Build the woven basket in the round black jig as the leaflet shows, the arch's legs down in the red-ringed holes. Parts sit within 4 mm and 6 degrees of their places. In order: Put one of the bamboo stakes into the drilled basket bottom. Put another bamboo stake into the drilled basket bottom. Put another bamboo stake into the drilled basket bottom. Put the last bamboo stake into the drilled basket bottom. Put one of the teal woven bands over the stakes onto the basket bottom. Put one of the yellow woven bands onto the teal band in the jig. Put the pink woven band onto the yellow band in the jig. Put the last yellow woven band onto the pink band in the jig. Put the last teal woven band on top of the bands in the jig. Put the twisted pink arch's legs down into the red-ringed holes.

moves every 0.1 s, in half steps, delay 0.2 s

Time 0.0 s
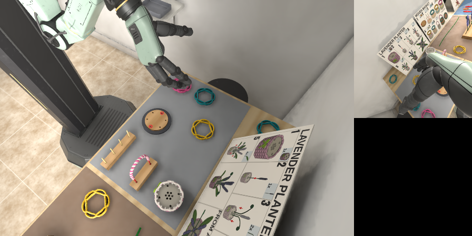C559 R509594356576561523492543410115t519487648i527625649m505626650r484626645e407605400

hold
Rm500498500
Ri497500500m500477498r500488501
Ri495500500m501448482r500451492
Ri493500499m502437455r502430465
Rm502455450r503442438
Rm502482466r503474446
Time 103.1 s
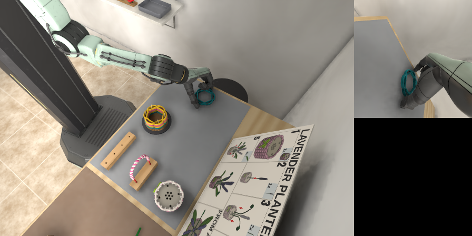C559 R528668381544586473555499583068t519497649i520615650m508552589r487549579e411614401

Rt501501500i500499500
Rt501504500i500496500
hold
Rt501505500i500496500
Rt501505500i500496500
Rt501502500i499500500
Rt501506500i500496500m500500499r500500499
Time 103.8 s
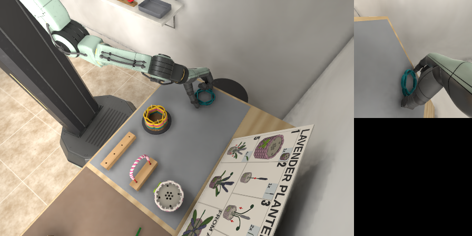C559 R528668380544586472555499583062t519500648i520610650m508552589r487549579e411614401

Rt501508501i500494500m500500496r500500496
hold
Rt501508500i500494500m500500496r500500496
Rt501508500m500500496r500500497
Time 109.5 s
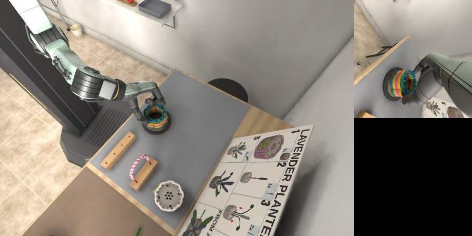C559 R480655352541587471557501582054t520506649i520606650m508552588r487549578e388619404

Rt500501500i500499500
Rt500499500i500501500
hold
Rt500498500i500502500
hold
Rt500497500i500503500
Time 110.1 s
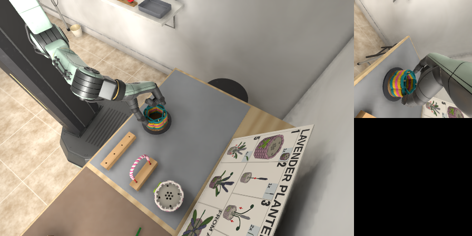C559 R480655352541587471557501582056t520505649i520607650m508552588r487549578e388619404

Rt500494500i500506500m500500501
Rt500493500i500507500r500500501
Rm500500501r500500502
Rm500500501
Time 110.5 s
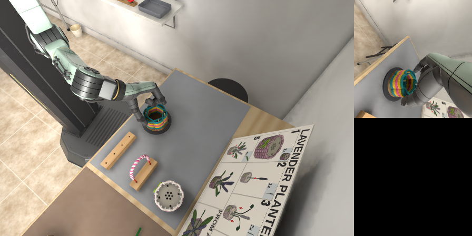C559 R480655352541587471557501582065t520499649i520613650m508552588r487549578e388619404

Rm500500501
R500496500
R500478500
R500456500
R500438500
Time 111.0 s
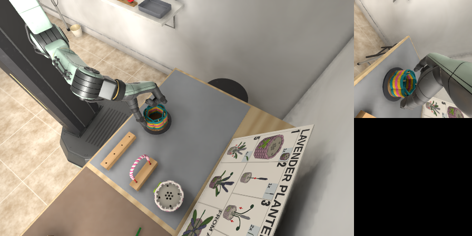C559 R480654352541587471557501582068t520497648i520615650m508552589r487549580e389619404

R498432500
R500444500500500500500
R500460498
R500480500
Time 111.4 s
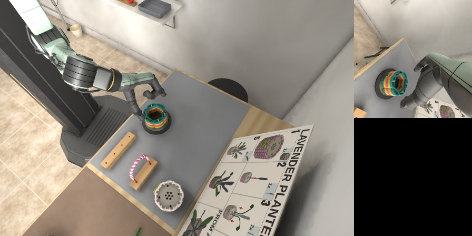C559 R480640352541587471557501582068t520497648i520615650m508552589r487549580e391618401

hold
hold
hold
Rm500500501
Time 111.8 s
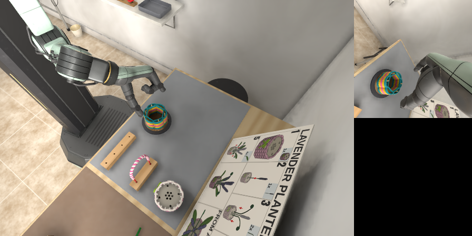C559 R480637352541587471557501582068t520497648i520615650m508552589r487549580e392618401

Rt500498500i503503500m499501513
Rt500494500i507507500m498512537
Rt500492499i508508499m499546554
Rt500493499i508506500m501562544
Rm502551519
Rm502529502
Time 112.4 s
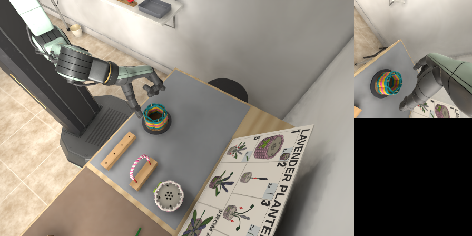C559 R480637352541587471557501582093t520490648i527623649m506580641r487549580e392618401

Rm501515499
hold
R500488498t500503501i500494501m500492500
R500466494502504500500t500507501i500490501m500487500
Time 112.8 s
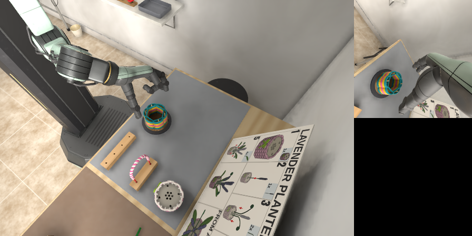C559 R480637352541587471557501582115t520487647i531625649m508624650r487549580e392618401

R499452486504512500500t500510501i500489500m500488500
R498448472508522502500t500510500i500490499m500491500
R496456464512528503500t500510500i500490500m500491500
R498470460512532503500t500510500i500490500m500490500
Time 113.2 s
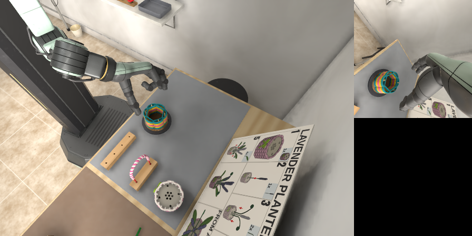C559 R480629350539587470562499578097t520496649i531613650m508612650r487549580e394617397

R498482460512534503500t500511500i500490500m500490500
R498488460512534503500t500511500i500490500m500489500
R496494460512534503500t500511500i500490500m500489500
R496498460512534503500t500510500i500489500m500489500
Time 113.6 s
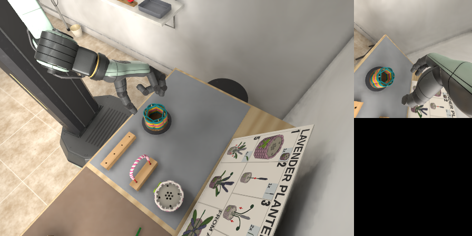C559 R479623341529591471579494561071t520509649i531600650m508599650r487549580e397616393

R498498462512534503500t500510500i500489500m500489500
R498498462512534503500t500510500i500489500m500489500
R496498462510534503500t500510500i500495500m500495500
R496500462510534503500t500510500i500495500m500496500
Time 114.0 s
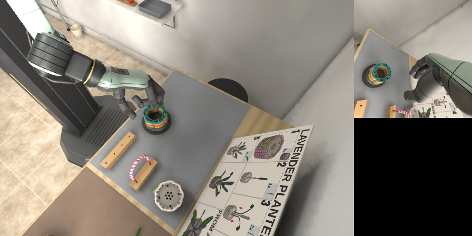C559 R478622332520594474592491537044t520522649i531586650m508584650r487549580e398615390

R496498462512534503500t500501500i500498500
R496498462512534503500t500503499i499495499m500495499r500500497
R496500460512534503500t500502500i500498500m500499500r500499500
R496500460512534503500t500502500i500500501r500500501
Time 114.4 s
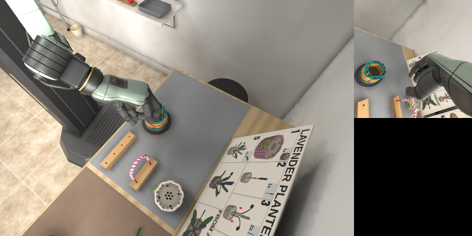C559 R477622324511597479599491511030t520530649i531580650m508579650r487549580e399614387

R498498460510534503500t500505499i500499500m500499500r500500499
R498500462510534505500t500501500i500501500m500501500r500500501
R496500462512532503500i500500499r500500501
R496500460512532503500i500501500
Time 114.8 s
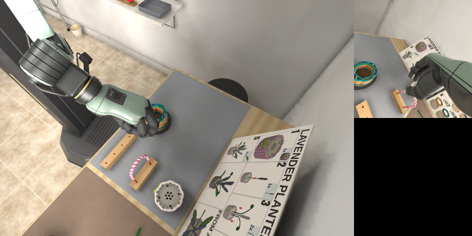C559 R476623315504599486598493484024t520534648i531578650m508577649r487548578e402612382

R495502458512534503500
R495502456512534503500
R495506458510532503500
R496512462508530502500
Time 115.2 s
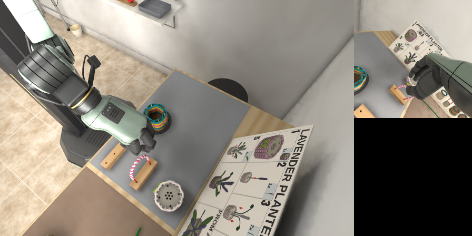C559 R475623306500600496591499459027t520533649i531579650m508578650r487548580e405610377

R498522474506520502500
R499530488502508502500
R498528498
R500514502
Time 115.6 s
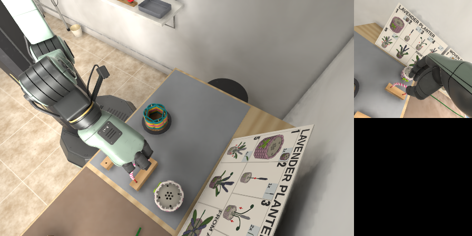C559 R474627299498600503582504443027t520533649i531579650m508579650r487548580e406609375

hold
hold
R500512502
R500526504500498500500
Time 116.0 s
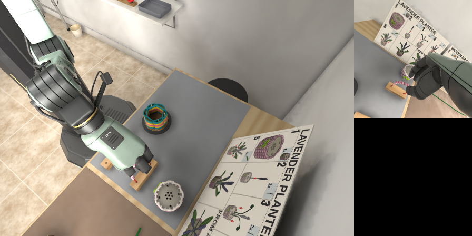C559 R474629299497600502582504443027t520533649i531579650m508579650r487548580e405609376

R500528506
R500524504500498500500
R500522502
R500520500
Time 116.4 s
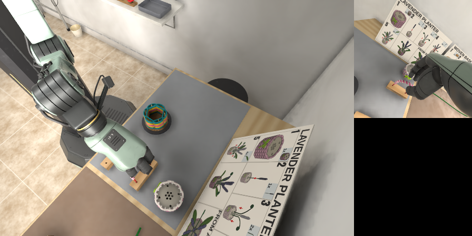C559 R474634300497600502582504444027t520533649i531579650m508579650r487548580e404610378

R500512500
hold
hold
Rt500502500i500499500m500499500
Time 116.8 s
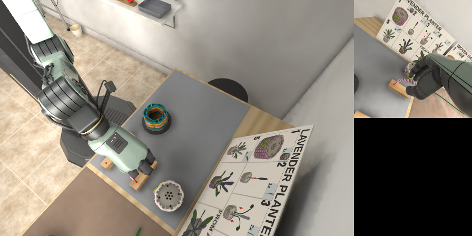C559 R474638300497600502583504444027t520533649i531579650m508579650r487548580e404611379

Rt500505500i500496500m500496500
Ri500496500m500496500
Rt500504500i500496500m500496500
Rt500504500i500496500m500495500
Rt500504500i500496500
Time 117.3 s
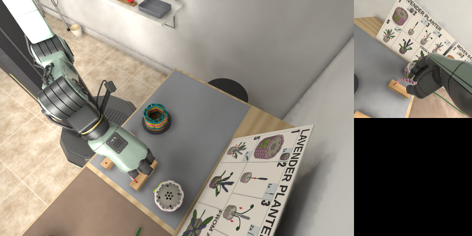C559 R474638300497600502583504444019t520538649i531575650m508575650r487548580e404611379

Rt500504500i500495500m500495500
Rt500504500i500495500m500495500
Rt499504500i500495500m500495500
Rt499499500i500495500m500499500
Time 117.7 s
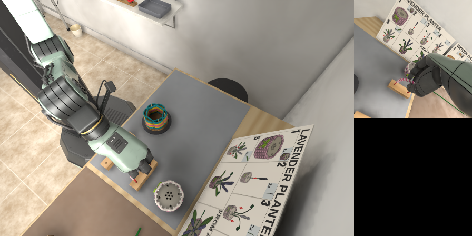C559 R474638300497600502583504444009t520542649i531570650m508569650r487548580e404611379

Rt500504498i500499499m500499499r500500499
Rt501508497i499499498m500498498r500500496
Ri499500499
Ri499497499m500497499r500500496
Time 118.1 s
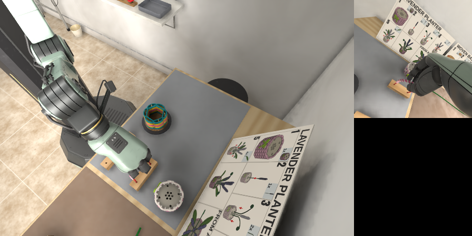C559 R474638300497600502583504444006t520542649i531567650m508567650r487548579e404611379

Rt500505499r500500497
Rr500500497
Rr500500497
R500496500r500501497
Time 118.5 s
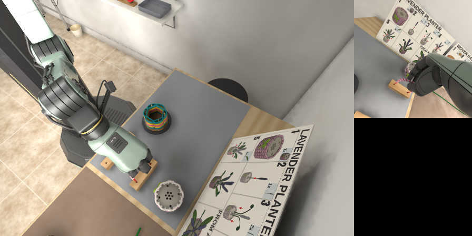C559 R474638300497600502583504444004t520544648i530568649m508567649r487548574e404611379

R500482500
R500466500
R500456500r500501498
R500452502
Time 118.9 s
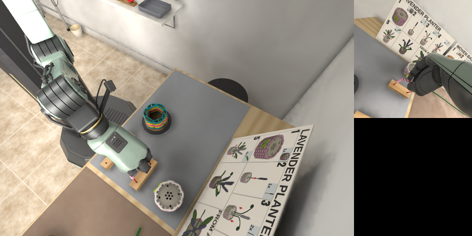C559 R474635300497600502583504444004t520544648i530567649m508567649r487549571e404610378

R502454504
R502454508
R501456514500500498500
R503458522
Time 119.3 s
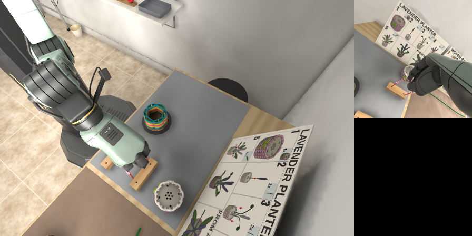C559 R474625301497600502583503444004t520544648i530567649m508567649r487550569e406608375

R506460538
R509464555498500498500
R509476577
R512488595498500496500
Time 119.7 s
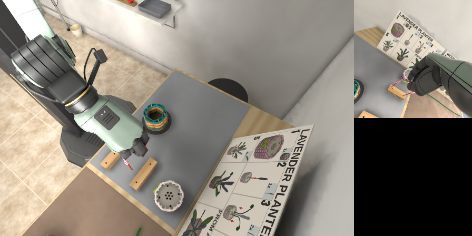C559 R475616307499600501583502444004t520545648i530567649m508567649r487550569e407609377

R514496605498500496500
R514500605498500496500
R514502603498500496500
R514506599498500496500
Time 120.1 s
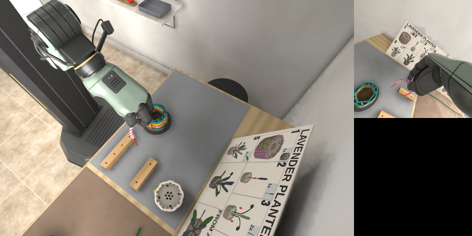C559 R478613328502600499583498444004t520545648i530567649m508567649r487550569e404614390

R511512583498500496500
R508518565
R506524538
R503524516
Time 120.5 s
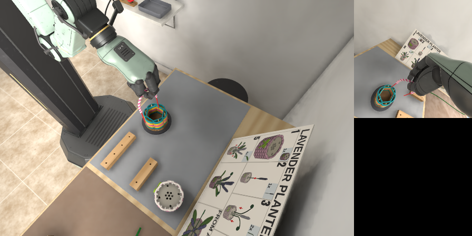C559 R480615348505600496582494443004t520545648i530567649m508567649r487550569e398617401

R502516506
R500506502500498498500
R500502500
hold
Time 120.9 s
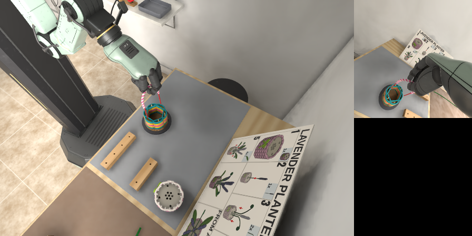C559 R481619352505600497582494443004t520545648i530567649m508567649r487550569e395618404

hold
R502502502502500502500
R504506502502500506500
R506506502502500506500
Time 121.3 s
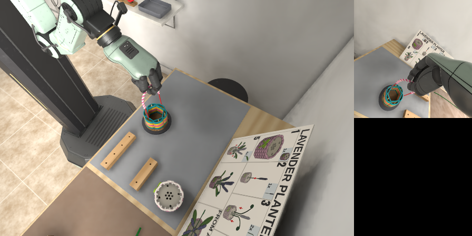C559 R481619352506600497583493444004t520545648i530567649m508567649r487550569e395618404

R504504500502498504500
R502504500502498504500
R502502500
hold
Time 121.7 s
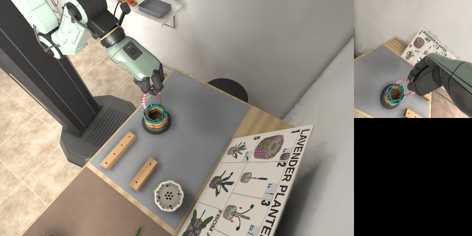C559 R482620352502600498583498445004t520545648i530567649m508567649r487550569e397618403

hold
hold
R500504500
R500508500
R500508500
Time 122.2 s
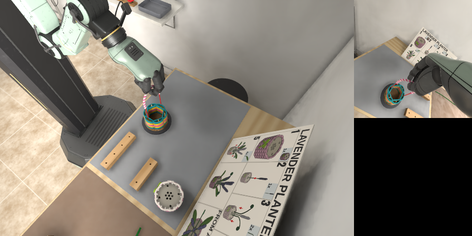C559 R482621352501600498583498445004t520545648i530567649m508567649r487550569e397617403

R500506502
R500508502
R500510500
R500516498
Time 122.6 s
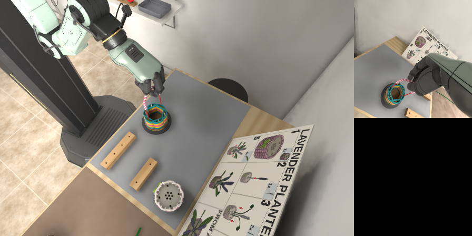C559 R482622353501600498583498445004t520545648i530567649m508567649r487550569e396618403

R498522498500498502500
R498524500
R498522500500498500500
R498522500
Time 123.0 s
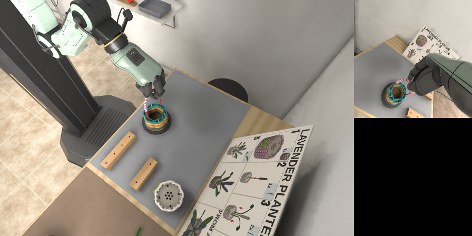C559 R482626352500600498584499445004t520545648i530567649m508567649r487550569e394618404

R498524500
R500524500
R500524500
R500524500
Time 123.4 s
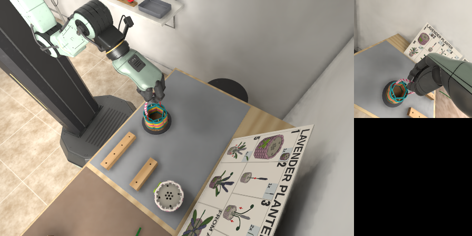C559 R481631352500600499584499446004t520545648i530567649m508567649r487550569e392619406

R500522500
R500518500498500498500
R500516500
hold
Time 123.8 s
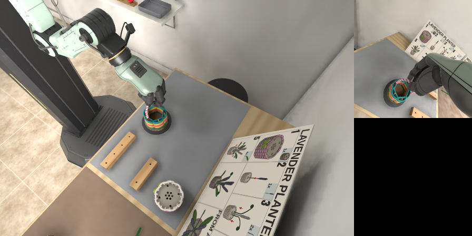C559 R482636352500600498584499446004t520545648i530567649m508567649r487550569e389619408

hold
hold
Rt501502500i500499500m500499500
Rt500499500i500499500m500499500
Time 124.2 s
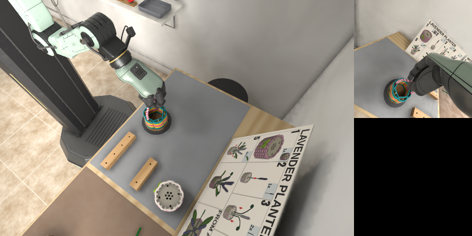C559 R482638352501600498584498446004t520545648i530567649m508567649r487550569e388619408

Ri500501500m500501500
hold
Rt500499500i500502500m500502500
hold
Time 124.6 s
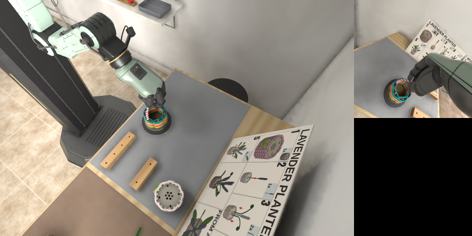C559 R482638352501600498584498446006t520543648i530569650m509568650r487550569e388619408

Rt500495500i500505500m500505500r500500501
Rt500492500i500508500m500509500r500499505
Ri500508500m500509500r500499507
Rt500495500r500499507
Rr500499505
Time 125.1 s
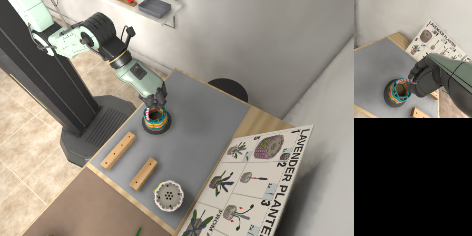C559 R482638352501600498584498446019t520537648i530575650m509575650r487549572e388619408

hold
R500492502r500500502
R500478502
R500466500
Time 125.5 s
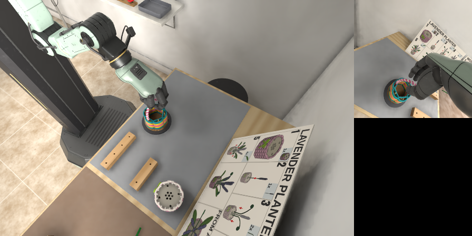C559 R481638352501600498584498446026t520534648i530579650m509579650r487548579e389619408

R500460500
R500452500
R500442500
R500438500
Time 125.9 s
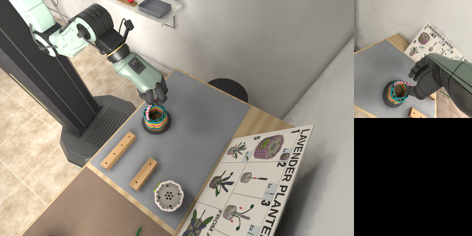C559 R481630352501600498584498446026t520534648i530579650m509579650r487549580e392618406

R500436500
R500444500
R500458500
R500474500
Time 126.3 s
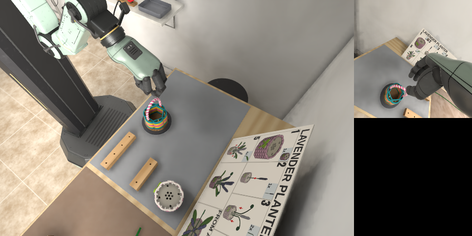C559 R481617352501600498584498446026t520534648i530579650m509579650r487549580e400617401

hold
R500498500
hold
hold
